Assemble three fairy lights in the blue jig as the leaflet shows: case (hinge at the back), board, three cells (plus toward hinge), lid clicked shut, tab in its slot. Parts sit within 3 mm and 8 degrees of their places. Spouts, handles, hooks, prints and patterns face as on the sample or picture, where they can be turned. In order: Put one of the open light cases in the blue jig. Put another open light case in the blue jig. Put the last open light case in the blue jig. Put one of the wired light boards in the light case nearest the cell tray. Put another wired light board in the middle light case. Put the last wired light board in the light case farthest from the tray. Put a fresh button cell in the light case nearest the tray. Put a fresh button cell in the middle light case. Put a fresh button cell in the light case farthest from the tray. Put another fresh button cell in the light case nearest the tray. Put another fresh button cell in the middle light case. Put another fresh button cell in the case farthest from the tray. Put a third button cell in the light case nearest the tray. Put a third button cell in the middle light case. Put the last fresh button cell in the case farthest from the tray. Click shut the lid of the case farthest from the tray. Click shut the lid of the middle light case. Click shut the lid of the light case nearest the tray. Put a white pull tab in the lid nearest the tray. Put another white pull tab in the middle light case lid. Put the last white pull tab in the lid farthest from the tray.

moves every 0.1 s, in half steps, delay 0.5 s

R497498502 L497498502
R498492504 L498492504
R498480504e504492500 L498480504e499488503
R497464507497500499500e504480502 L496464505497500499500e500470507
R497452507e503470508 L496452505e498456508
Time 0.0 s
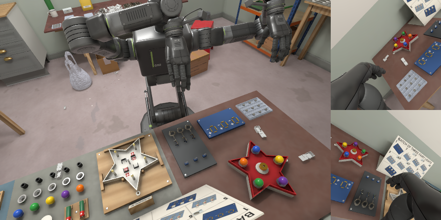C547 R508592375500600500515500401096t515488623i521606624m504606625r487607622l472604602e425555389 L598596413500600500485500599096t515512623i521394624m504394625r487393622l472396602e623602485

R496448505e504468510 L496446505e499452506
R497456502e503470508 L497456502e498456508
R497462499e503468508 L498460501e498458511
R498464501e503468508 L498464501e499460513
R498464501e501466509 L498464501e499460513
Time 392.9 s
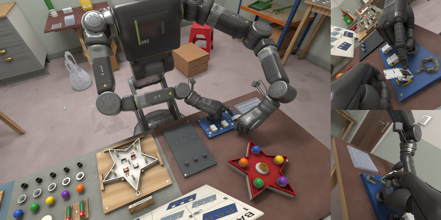C547 R549656377538591486585459468000t533578594i528610621m505540564r490538559l478537554e433617371 L572658359500600500593500538000t517459604i520449606m507456562r490457556l478458551e595589439

Lt504479485i506518485m500500499r499500499l500500499
Lt503484489i504514489m500500497r500499497l500499498
L500496500t502489493i503510493
Lt501494496i502506496m500500497r500499498l500499498
Lt500498499i501502499r500499498l500499498
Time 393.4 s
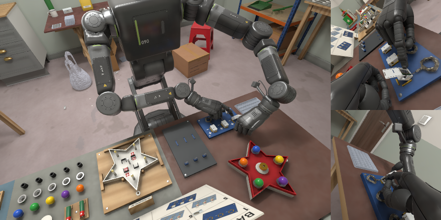C547 R549656377538591486585459468000t533578594i528610621m505540564r490538559l478537554e433617371 L572659359500600500593500538000t517460604i519448606m507456565r490458558l479459553e595590439

L497498502t500503501i500497501m500499497r499499498
Lm500499500r499500500l500500501
R497496502 L498494501m500500503r500501503l501501502
R494496502 L498490501t501495497i501506497m500501506r500501504l501502504
R489494502 L499480498t502485490i503515490r500501503
R484492505 L499470498t504478484i504520484m500500501r500500501l500500501
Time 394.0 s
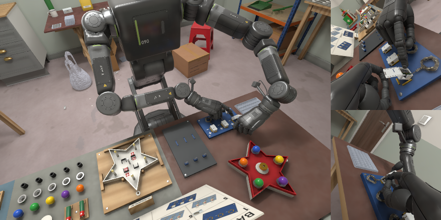C547 R549656377538591486585459468000t533578594i528610621m505540564r490538559l478537554e433617371 L573659359500600500593500538000t518459604i523449606m507456562r490457556l478458550e595590439

R474486507 L499460498t503482488i503516488m500500497r500499497l500499498
R463482505 L497452502t503486491i504512491r500499497e509474504
R449478501 L494448509497500499500t502491494i503508494m500500497l500499498
R436474500 L492448517493500497500t502496497i502504497m500499497r500499498l500499498
R428470498e435482484 L488454534484500493500t501501500i501499500r500499498
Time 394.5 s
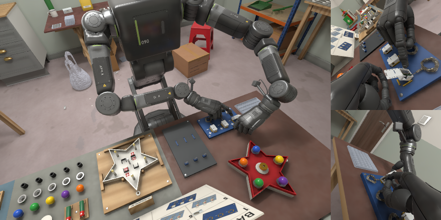C547 R548655377538591486585459468000t533578594i528610621m505540564r490538559l478537554e432617370 L572657359500600500593500538000t518459604i521449606m507456566r490458559l478460553e595589439

R425468498e431476484 L482458547477500491500t501503501i501497501m500499499
R431472499e436476488 L479466556472500489500m500500503r500501502l501501502
R442476499 L478472554472500489500t500501500i499500500m500501505r500501504l501501503
R456482497 L481480545477502491500t501489494i501510494m500501505r500502504l501501504
R470486498 L486486530484502493500t503481487i504518487r500501502l501501502
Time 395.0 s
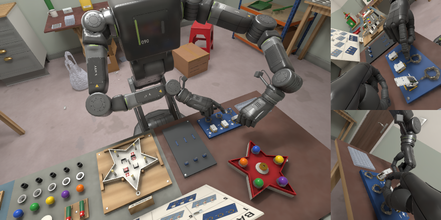C547 R537651378538591485585459468000t533578594i528610621m505540564r490538559l478537554e422616369 L572645360501600497593500538000t517459604i519449606m507456562r490457556l478458551e598583443

R483492499 L491492515492500498500t504479485i505518485m500499499r500500499l500500499
Lt503484490i504514490m500500497r500499497
Lt502489493i503510493m500500497l500499498
Lt501494496i502506496m500500497r500499498l500499498
Lt501498498i502503498r500499498
